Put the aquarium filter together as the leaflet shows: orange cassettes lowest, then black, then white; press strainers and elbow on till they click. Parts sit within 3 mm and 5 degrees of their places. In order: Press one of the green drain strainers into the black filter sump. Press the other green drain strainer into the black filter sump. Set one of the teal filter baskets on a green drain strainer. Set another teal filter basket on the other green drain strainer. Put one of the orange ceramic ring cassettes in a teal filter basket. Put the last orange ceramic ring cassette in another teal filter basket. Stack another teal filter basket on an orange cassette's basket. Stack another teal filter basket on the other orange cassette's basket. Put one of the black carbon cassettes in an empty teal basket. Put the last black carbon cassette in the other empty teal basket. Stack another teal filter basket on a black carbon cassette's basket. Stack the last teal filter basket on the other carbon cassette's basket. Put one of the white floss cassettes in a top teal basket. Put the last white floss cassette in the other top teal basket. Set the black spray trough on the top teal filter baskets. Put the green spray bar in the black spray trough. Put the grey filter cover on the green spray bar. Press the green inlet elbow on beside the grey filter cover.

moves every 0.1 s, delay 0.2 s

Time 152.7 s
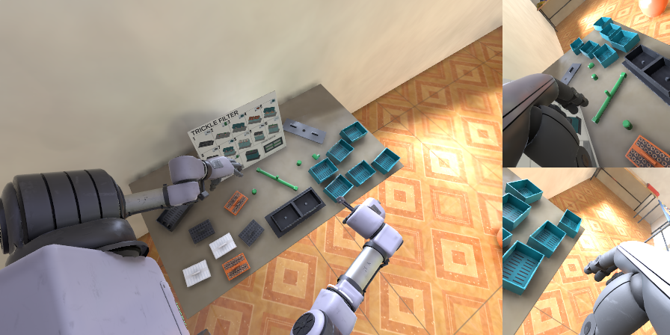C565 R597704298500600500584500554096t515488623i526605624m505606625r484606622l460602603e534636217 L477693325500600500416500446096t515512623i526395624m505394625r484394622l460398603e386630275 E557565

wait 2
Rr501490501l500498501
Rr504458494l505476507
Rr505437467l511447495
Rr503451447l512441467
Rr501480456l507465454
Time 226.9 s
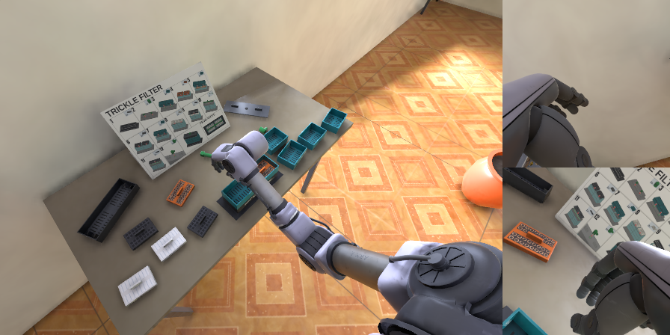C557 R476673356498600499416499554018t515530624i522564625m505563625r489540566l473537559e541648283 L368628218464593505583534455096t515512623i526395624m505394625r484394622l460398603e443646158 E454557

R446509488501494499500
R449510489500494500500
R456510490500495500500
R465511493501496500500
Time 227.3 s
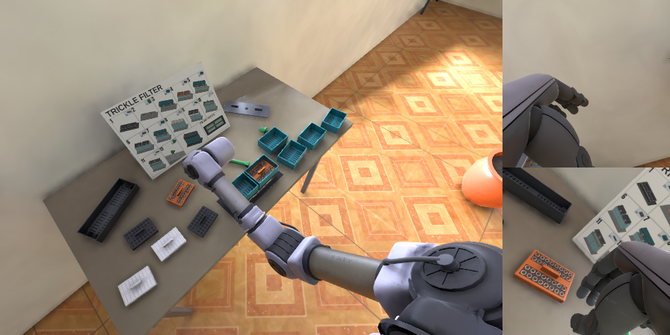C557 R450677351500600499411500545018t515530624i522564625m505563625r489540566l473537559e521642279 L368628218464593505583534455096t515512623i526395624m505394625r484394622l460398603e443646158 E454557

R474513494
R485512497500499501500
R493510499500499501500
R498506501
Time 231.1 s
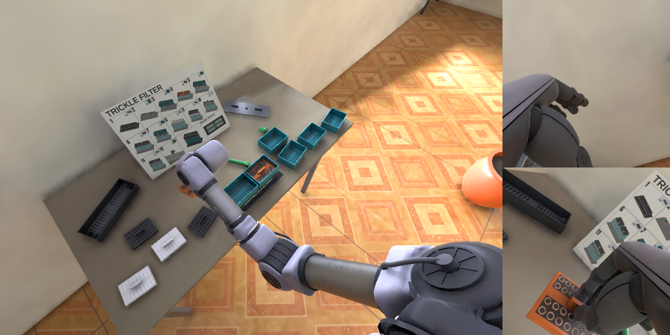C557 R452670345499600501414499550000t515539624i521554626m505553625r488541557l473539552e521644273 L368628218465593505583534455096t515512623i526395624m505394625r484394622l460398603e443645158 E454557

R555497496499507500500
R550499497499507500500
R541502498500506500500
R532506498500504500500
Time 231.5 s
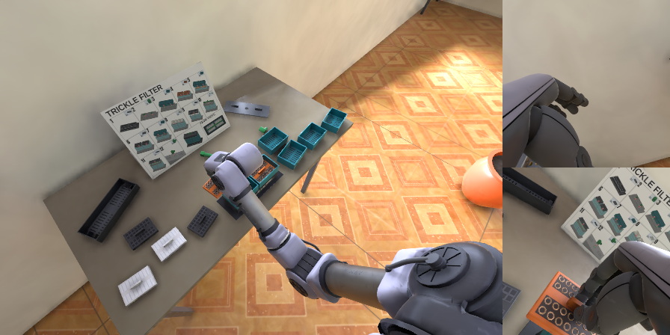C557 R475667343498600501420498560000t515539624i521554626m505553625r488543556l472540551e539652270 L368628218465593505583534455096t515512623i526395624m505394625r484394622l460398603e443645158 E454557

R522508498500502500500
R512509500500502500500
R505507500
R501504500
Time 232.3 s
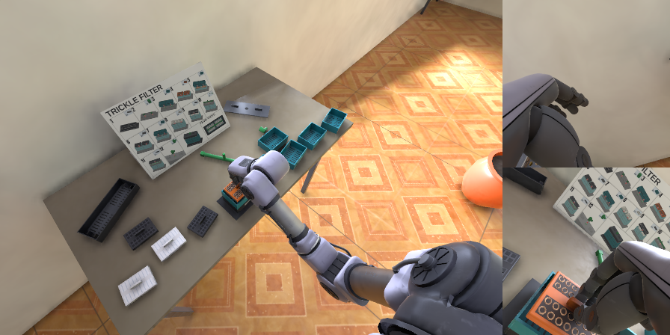C557 R491671343498600502424497565000t515539624i521554626m505553625r488543555l472540551e556655268 L368628218465593505583534455096t515512623i526395624m505394625r484394622l460398603e443645158 E454557

R500504501498501501500
R500504501
R500504501499501500500
R499509500
R499515500
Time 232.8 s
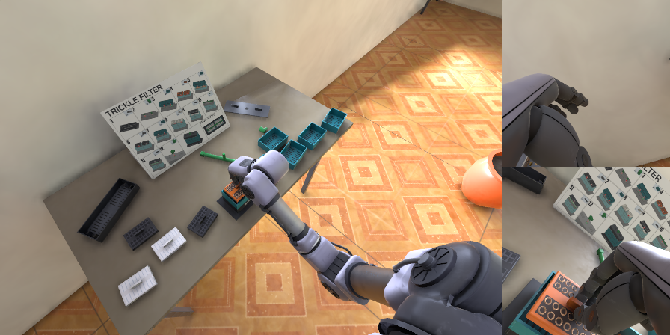C557 R490672343497600500425498566000t515539624i521554626m505553625r488543555l472540551e557655269 L368628218465593505583534455096t515512623i526395624m505394625r484394622l460398603e443646158 E454557

R500518500
R501515500
R500511500
R500508500
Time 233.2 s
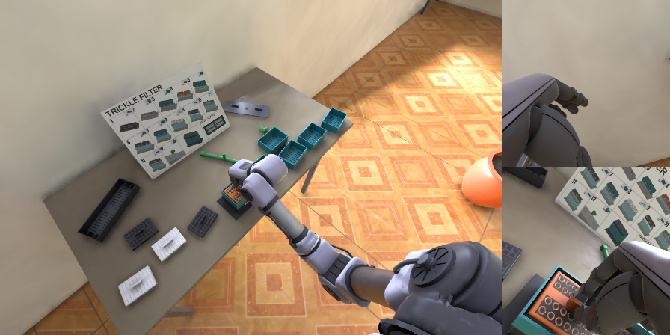C557 R490678343498600499425499567000t515539624i521554626m505553625r488543555l472540551e557655268 L368628218465593505583534455096t515512623i526395624m505394625r484394622l460398603e443645158 E454557

R500507499
R501505499
hold
R500501500
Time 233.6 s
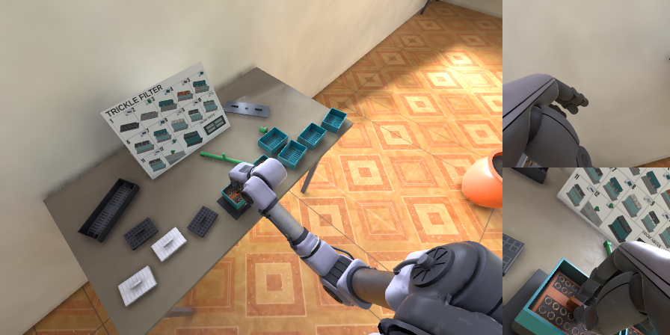C557 R490682343498600500425499567000t515539624i521554626m505553625r488543555l472540551e558655266 L368628218465593505583534455096t515512623i526395624m505394625r484394622l460398603e443646158 E454557

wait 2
R499500500t505526488i499485493m500488493
Rt501509497i500495498m500496498
Rt500499500i500501500m500501500
R500499500
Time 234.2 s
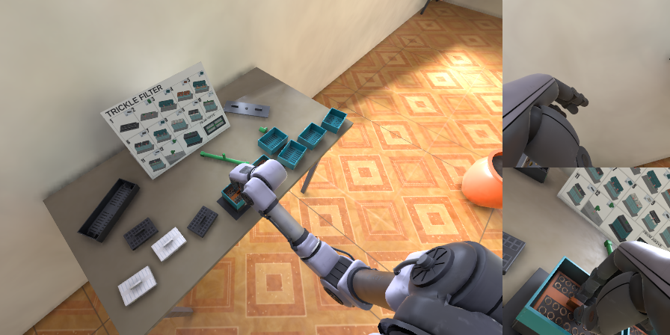C557 R490682343498600500425498567000t515539624i521554626m505553625r488543555l472540551e558655266 L368628218465593505583534455096t515512623i526395624m505394625r484394622l460398603e443646158 E454557

R500498500i500501500m500501500
Rt500500499
R500497501t500498500i500502500m500503500
R500496501t500494500i501508500m500507500r500499503l500499502
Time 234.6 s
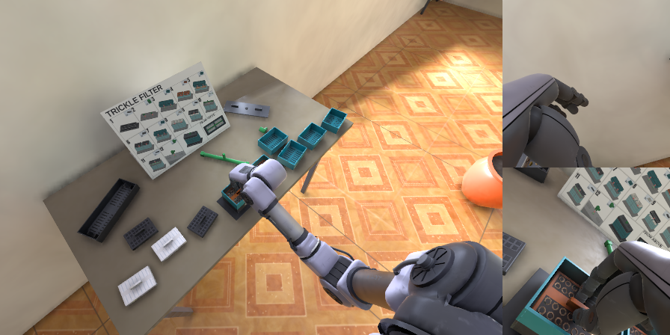C557 R490682343498600499425499567004t515536624i521556626m505555625r488543555l472540551e558655266 L368628218465593505583534455096t515512623i526395624m505394625r484394622l460398603e443645158 E454557

R500491500t500493501m500507500r500499505l501498505
R500487499t500496501m500505500r500499505l501498506
R500484500t500499500r500499506l500499505
R500484500r500499505l500500503
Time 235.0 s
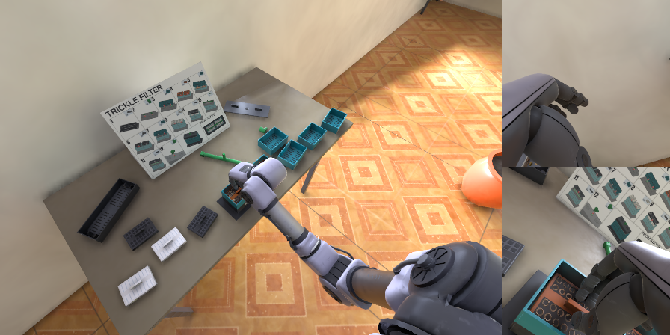C557 R490680343498600500425499567015t515531624i522562626m505561625r488542558l473539553e557655267 L368628218465593505583534455096t515512623i526395624m505394625r484394622l460398603e443645158 E454557

R500490500r500499504l500500502
R500496500
hold
hold
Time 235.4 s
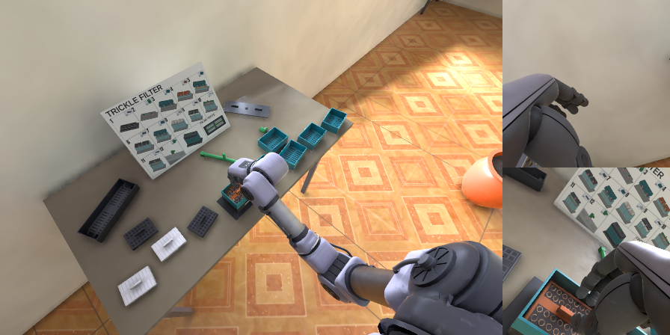C557 R490674343498600500425498567018t515530624i522564626m505563625r489540565l473538559e556655268 L368628218465593505583534455096t515512623i526395624m505394625r484394622l460398603e443645158 E454557

R500494501t500497500i500503499m500504500
R501487503t500493500i501507499m500507500
R505482510t500490500i501510500m500510500
R510481518t500489500i501511500m500510500
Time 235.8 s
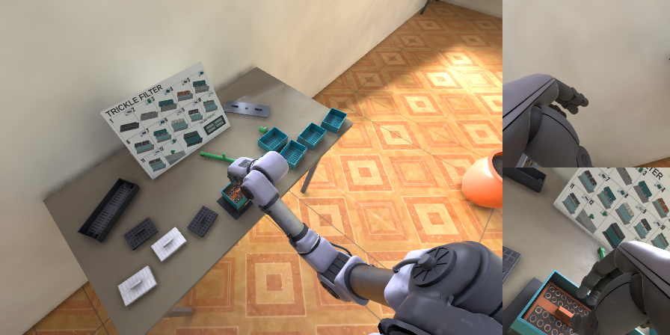C557 R490672343498600500425499567022t515528624i522565625m505566625r489540566l473538559e556655269 L368628218465593505583534455096t515512623i526395624m505394625r484394622l460398603e443645158 E454557

R515485528500501500500t500489500i501510500m500511500
R519490536t500489500i501510500m500511500
R521498540t500489500i501510500m500511500
R522502543500501500500t500489500i501511500m500510500
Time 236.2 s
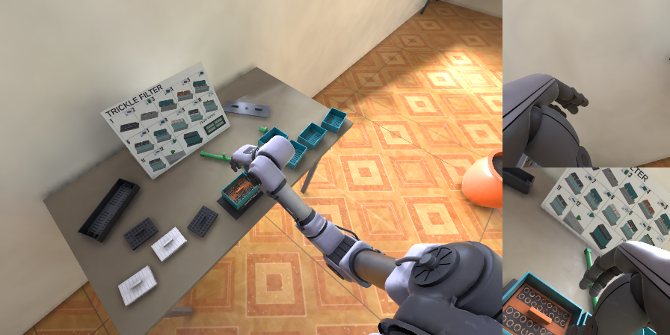C557 R494666350498600500426498567046t515517624i523578625m505577625r489540566l473538559e561652279 L368628218465593505583534455096t515512623i526395624m505394625r484394622l460398603e443645158 E454557

R522505544t500489500i501511500m500510500
R522507543t500489500i501510500m500510500
R522508542501501500500t500489500i501507501m500511500
R522509541501501499500i501505500
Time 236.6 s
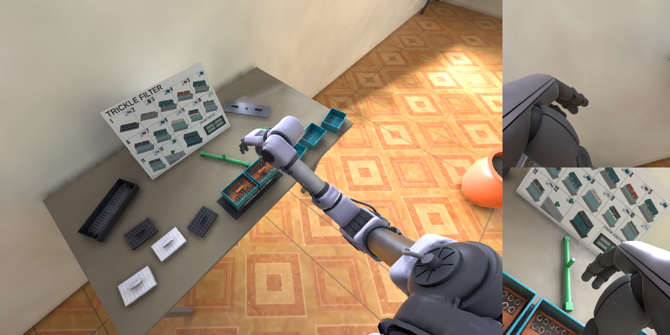C557 R504667370498600499427499568077t515501624i525593625m505593625r489540566l473538559e573644294 L368628218465593505583534455096t515512623i526395624m505394625r484394622l460398603e443645158 E454557

R522511542i500504500
R521511541
R521512540500501500500i500501500
R519512537
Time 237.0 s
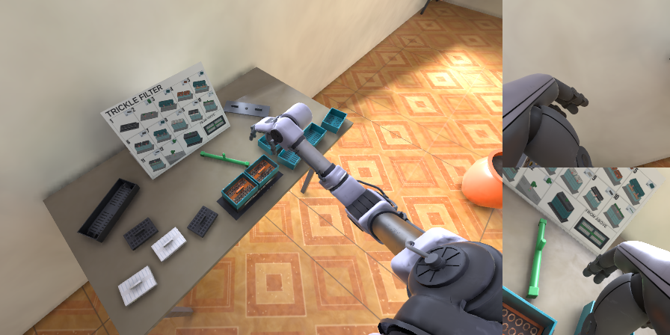C557 R513671387499600499427500568095t515492624i526602626m505602625r489540566l473538559e576637304 L368628218465593505583534455096t515512623i526395624m505394625r484394622l460398603e443645158 E454557

R517513533501501499500
R515513529
R511513522
R508513516
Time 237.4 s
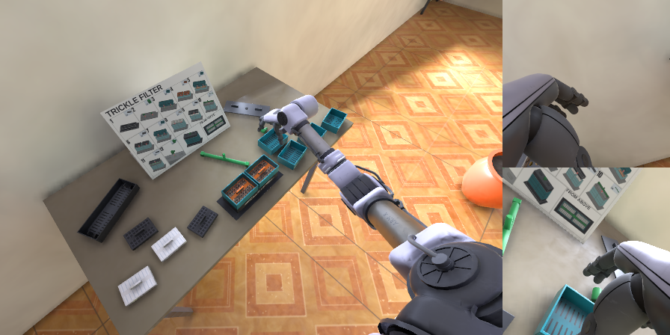C557 R521676402499600499428500569095t515492624i526602626m505602625r489540566l473538559e572631312 L368628218464593505583534455096t515512623i526395624m505394625r484394622l460398603e443646158 E454557

R504512509
R502509504
R501505501
hold
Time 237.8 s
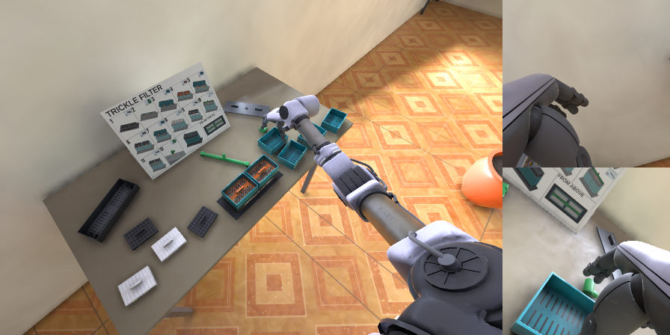C557 R524681408499600500428500569095t515492624i526602626m505602625r489540566l473538559e567627316 L368628218465593505583534455096t515512623i526395624m505394625r484394622l460398603e443646158 E454557

hold
hold
R499509500500501500500t500502500m500499500
R499517500i500499500m500501500
R499520499t500506501m500497500
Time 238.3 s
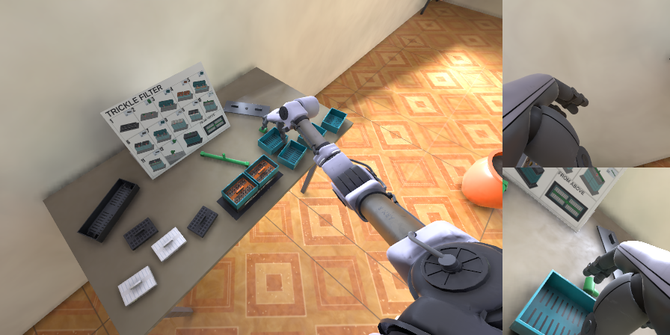C557 R524682409500600500428500569095t515492624i526602626m505602625r489540566l473538559e566627316 L368628218465593505583534455096t515512623i526395624m505394625r484394622l460398603e443646158 E454557

R500518499t501500500i500501500m500499500
R501514500500500499500t501500500i500499500m500501500
R500509500t500498500m500499500
R500504500m500499500
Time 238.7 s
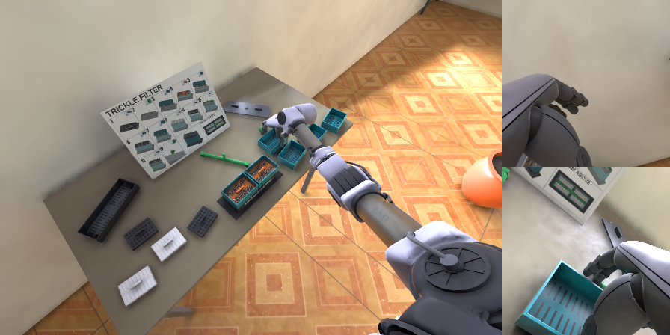C557 R524690408500600500428500570091t515495625i526602626m505600625r489540566l473538559e563628316 L368628218465593505583534455096t515512623i526395624m505394625r484394622l460398603e443646158 E454557

hold
hold
hold
Rm500499500
Rt500503500i500496500m500495500
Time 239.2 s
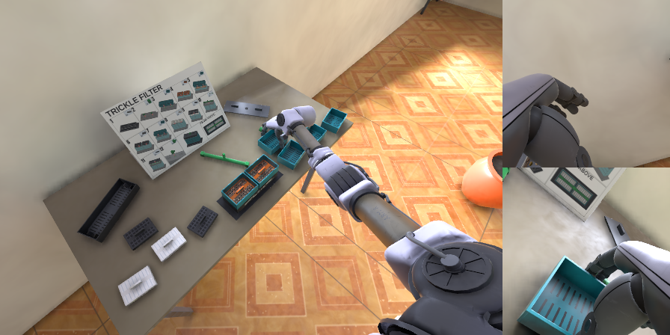C557 R524691408500600500428500570091t515494625i525599626m505600625r489540566l473538559e562628316 L368628218465593505583534455096t515512623i526395624m505394625r484394622l460398603e443646158 E454557

hold
Rm500495500
Rt500502500i500497500m500495500
Rt500503500m500495500
Ri500497500m500495500
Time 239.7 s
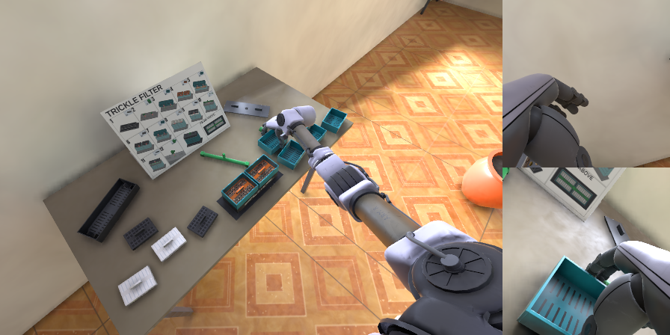C557 R524691408500600500428500570083t515497625i525595626m505594625r489540566l473538559e562628316 L368628218465593505583534455096t515512623i526395624m505394625r484394622l460398603e443646158 E454557

Rt500498500i500497500m500500499
Rm500501500
Ri500497500
Rt500499499
Rt500499500i500502500
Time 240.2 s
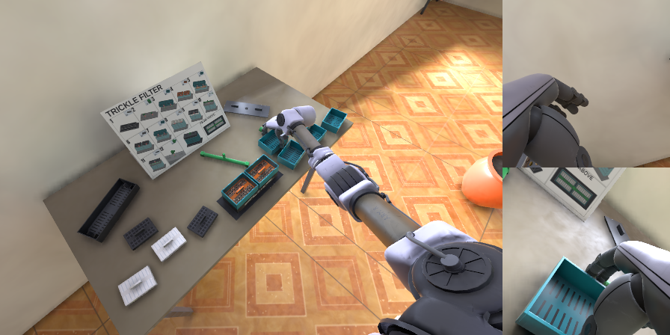C557 R524691408500600500428500570080t515496625i525591626m505592625r489540566l473538559e562628316 L368628218465593505583534455096t515512623i526395624m505394625r484394622l460398603e443645158 E454557

Rt500509501i500498500m500495499r500500499l500500499
Rt500520502i499492500m500489499r500500497l500500497
Rt501526501i499488500m500487499
Ri499488500r500500497l500500498
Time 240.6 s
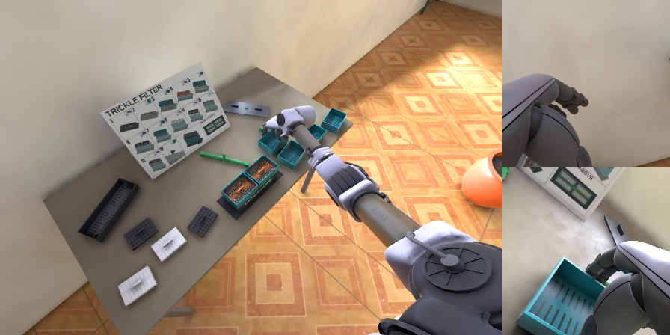C557 R524691408500600500428500570077t515498625i524591626m505591625r489540565l473538559e562628316 L368628218465593505583534455096t515512623i526395624m505394625r484394622l460398603e443645158 E454557

R500499500t501524500i499487500m500487499r500500497l500500498
R500493500l500500498
R500484500r500500497l500500498
R500471501t502523500l500501498
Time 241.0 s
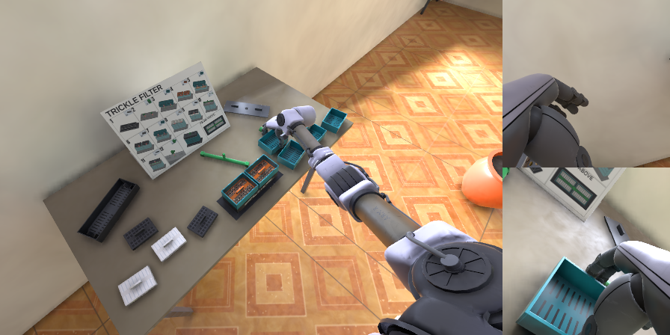C557 R524691408500600500429500570075t515500625i524590626m505590625r489540561l473538555e562628316 L368628218465593505583534455096t515512623i526395624m505394625r484394622l460398603e443646158 E454557

R500462500r500501497l500501498
R498454497
R496452491l500501498
R488460477r500501499
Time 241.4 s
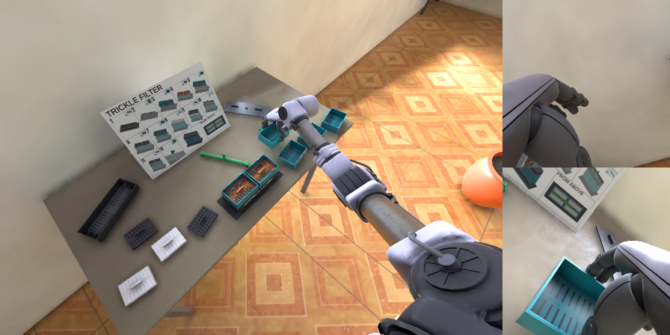C557 R524678408500600500429500570075t515500625i524590626m505590625r488541557l473539553e566628316 L368628218465593505583534455096t515512623i526395624m505394625r484394622l460398603e443645158 E454557

R481471464
R477485454
R475491451
R473496449
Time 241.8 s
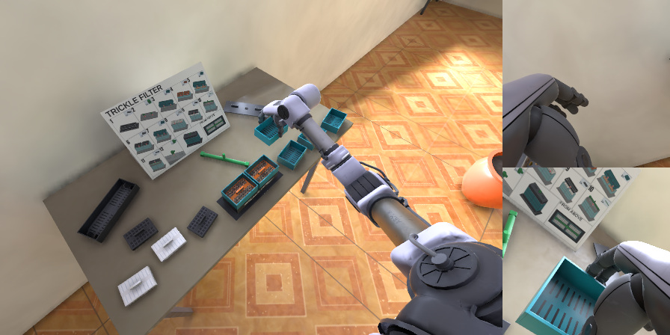C557 R519663398501600501429500570075t515500625i524590626m505590625r488542556l472539551e575629313 L368628218465593505583534455096t515512623i526395624m505394625r484394622l460398603e443645158 E454557

R473499449
R473501449
R473502450
R473504450
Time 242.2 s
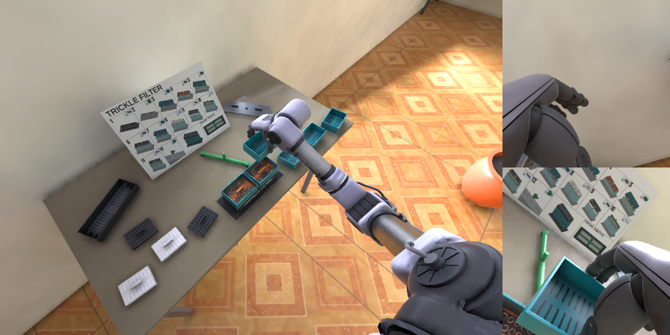C557 R508661377500600501429500570075t515500625i524590626m505590625r488542556l472539551e576638303 L368628218465593505583534455096t515512623i526395624m505394625r484394622l460398603e443646158 E454557

R474505451499499500500
R476506454
R479507460
R483508469
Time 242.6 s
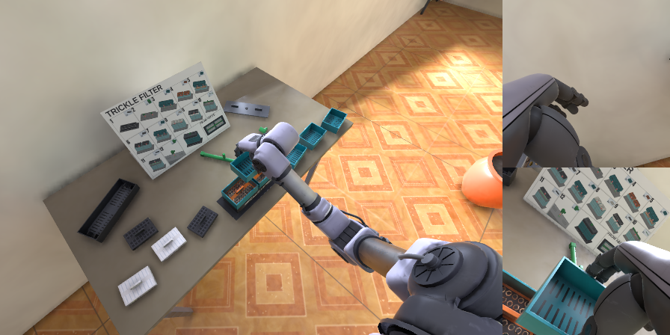C557 R497663356500600500428500570075t515500625i524590626m505590625r488542556l472539551e565649288 L368628218465593505583534455096t515512623i526395624m505394625r484394622l460398603e443646158 E454557

R487510476
R492510485
R496509493
R499506498
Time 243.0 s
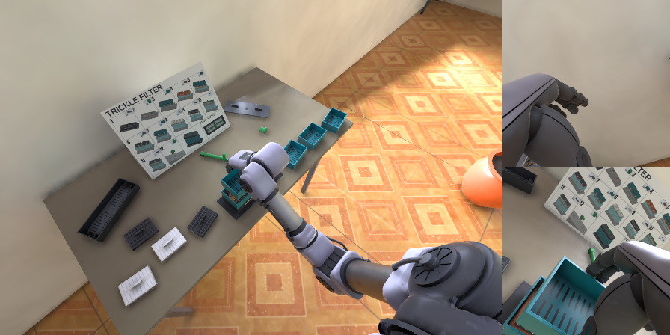C557 R491666344500600500428500570075t515500625i524590626m505590625r488542556l472539551e554654272 L368628218464593505583534455096t515512623i526395624m505394625r484394622l460398603e443646158 E454557

hold
hold
hold
R499502501501499500500
R498505501
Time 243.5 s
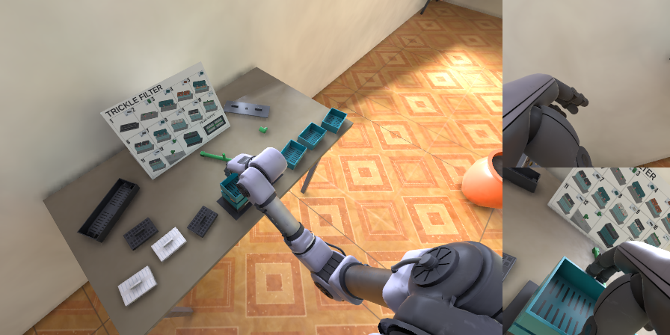C557 R490668343500600500428500569075t515500625i524590626m505590625r488542556l472539551e552654269 L368628218465593505583534455096t515512623i526395624m505394625r484394622l460398603e443646158 E454557

R499507500501500500500
R500506500501500500500
R500506500
R499505500
